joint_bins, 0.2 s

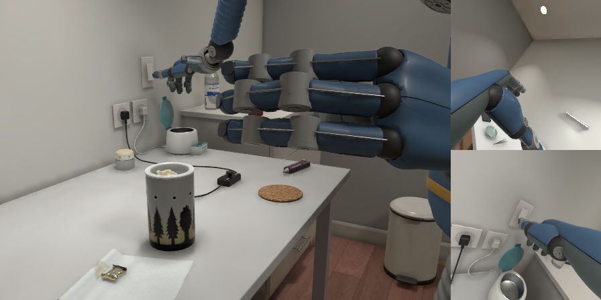R joints 120 34 -46 88 18 24 26, 474 -1062 200, 17 -36 -92, 13 -91 39, 0, tips 106 152 127, 41 130 168, 8 136 178, -24 126 169. L joints 93 36 44 137 -38 96 6, 590 45 353, 62 -77 -15, -75 -53 -38, 154, tips 26 17 196, 37 -167 199, 7 -168 200, -22 -169 194. Torso joints 298. Camera 800 468 429, -30 -92 -26, -95 31 0

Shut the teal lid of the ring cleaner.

131 141 134 129 100 160 133 0 128 128 128 128 128 128 128 128 128 128 128 128 128 128 128 128 128 128 128 255 128 128 128 128 128 128 128 128 128 128 128 128 128
